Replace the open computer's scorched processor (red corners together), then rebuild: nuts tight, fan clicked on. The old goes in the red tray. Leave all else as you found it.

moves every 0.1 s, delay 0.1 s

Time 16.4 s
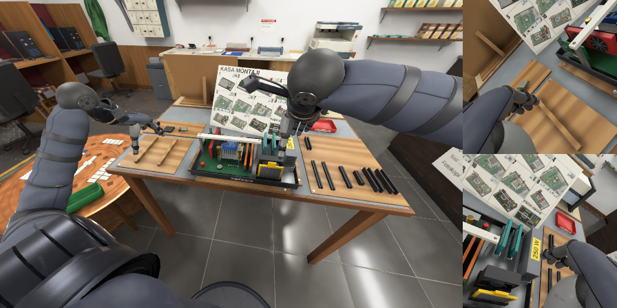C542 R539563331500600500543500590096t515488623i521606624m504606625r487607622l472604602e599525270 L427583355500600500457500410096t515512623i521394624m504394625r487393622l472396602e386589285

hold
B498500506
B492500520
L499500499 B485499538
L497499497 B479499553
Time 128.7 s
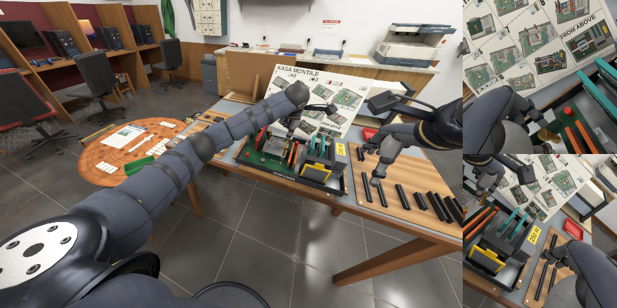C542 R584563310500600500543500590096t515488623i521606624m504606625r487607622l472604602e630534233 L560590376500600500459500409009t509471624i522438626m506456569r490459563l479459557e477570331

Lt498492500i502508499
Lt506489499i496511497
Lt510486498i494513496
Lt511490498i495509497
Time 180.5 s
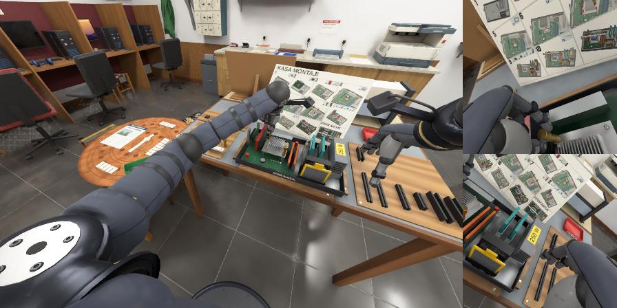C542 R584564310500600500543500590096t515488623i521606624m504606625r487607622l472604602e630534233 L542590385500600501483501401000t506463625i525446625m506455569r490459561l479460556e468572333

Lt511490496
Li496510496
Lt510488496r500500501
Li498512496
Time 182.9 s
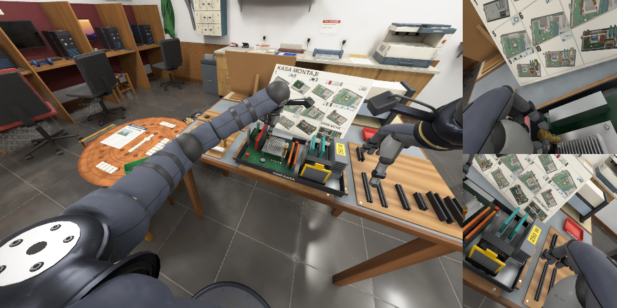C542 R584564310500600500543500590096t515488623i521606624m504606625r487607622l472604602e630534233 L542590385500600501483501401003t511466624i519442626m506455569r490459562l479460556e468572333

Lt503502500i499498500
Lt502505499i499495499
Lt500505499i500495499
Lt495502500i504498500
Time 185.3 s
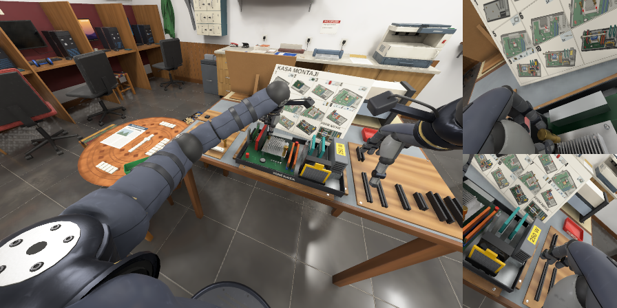C542 R584564310500600500543500590096t515488623i521606624m504606625r487607622l472604602e630534233 L542590385500600501483501401008t516470625i516439626m506455569r490459562l479460556e468572333

Lt487496500i511504500
Lt488493500i511506500
Lt495492499i505507499
Lt504490499i499509498
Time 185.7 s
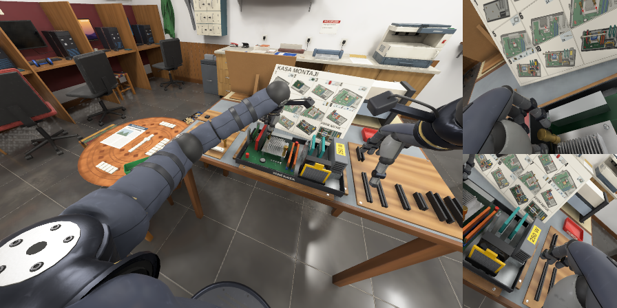C542 R584564310500600500543500590096t515488623i521606624m504606625r487607622l472604602e630534233 L542590385500600501483501401006t504468625i526440626m506455569r490459562l479460556e468572333

Lt510488498i494512496
Lt512493499i495509497
Li495508498
Li496508497
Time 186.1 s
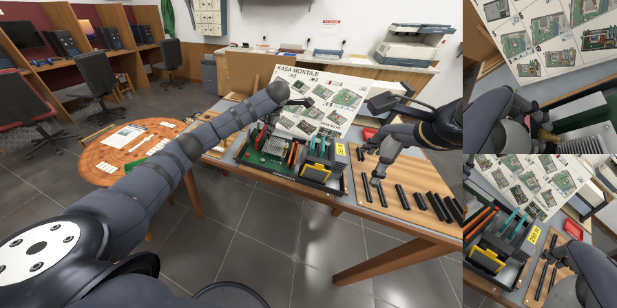C542 R584564310500600500543500590096t515488623i521606624m504606625r487607622l472604602e630534233 L542590384500600501483501401000t505462624i526446625m506455569r490459562l479460556e468572333

Lt510492498i495508497
Lt510491497i496509496
Lt511490497i496509496
Lt511488496i497510495
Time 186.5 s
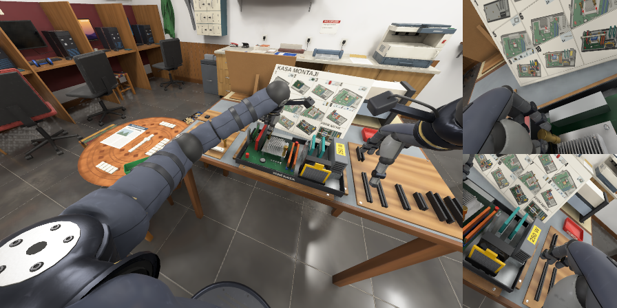C542 R584564310500600500543500590096t515488623i521606624m504606625r487607622l472604602e630534233 L542590385500600501483501401001t508465625i522444626m506455569r490459562l479460556e468572333

Li497511495
Lt507487495
Lt501500499i497500500
Lt500502499i498497500
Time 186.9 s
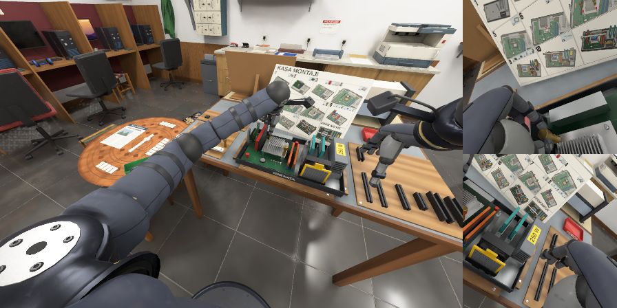C542 R584564310500600500543500590096t515488623i521606624m504606625r487607622l472604602e630534233 L542590385500600501483501401003t516467625i517442626m506455569r490459562l479460556e468572333

Lt500504500i499495500
Lt498503500i501496500
Lt494502500i506498500
Lt489498500i510502500
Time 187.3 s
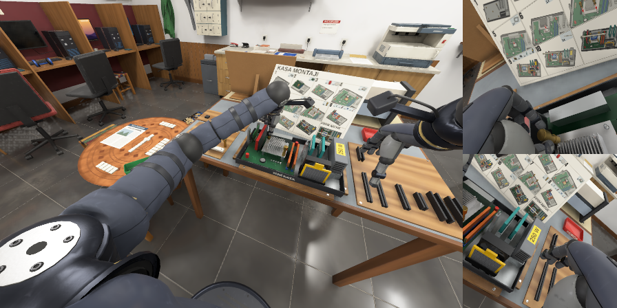C542 R584564310500600500543500590096t515488623i521606624m504606625r487607622l472604602e630534233 L542590385500600501483501401009t516471624i516438626m506455569r490459562l479460556e468572333

Lt488494500i512506500
Lt492493500i507507500
Lt500491500i501509499
Lt507489499i495511497
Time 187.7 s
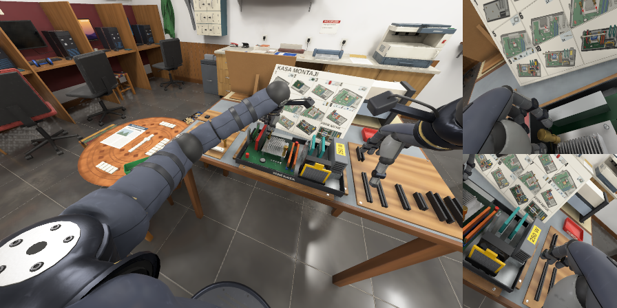C542 R584564310500600500543500590096t515488623i521606624m504606625r487607622l472604602e630534233 L542590385500600501483501401003t503467625i528442626m506455569r490459562l479460556e468572333

Lt510488498i493512496
Lt510493499i495508497
Lt510494499i496508497
Lt511493498
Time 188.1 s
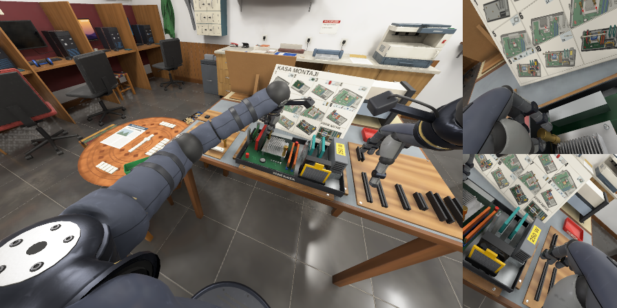C542 R584564310500600500543500590096t515488623i521606624m504606625r487607622l472604602e630534233 L542590385500600501483501401000t505462625i524445626m506455569r490459562l479460556e468572333

Li496509496
Lt511490496
Li495510495
Lt509488495
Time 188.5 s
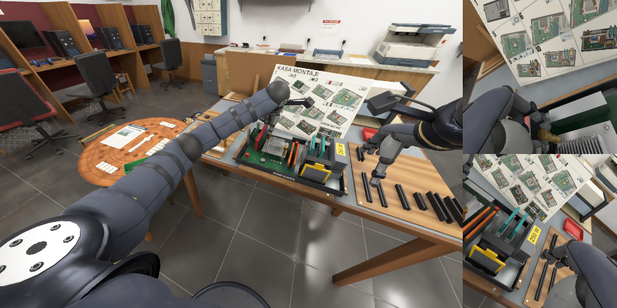C542 R584564310500600500543500590096t515488623i521606624m504606625r487607622l472604602e630534233 L542590385500600501483501401002t510466625i522444626m506455569r490459562l479460556e468572333

Lt507487495
Li500512496
Lt500501500i498498500
Lt500504500i498495500
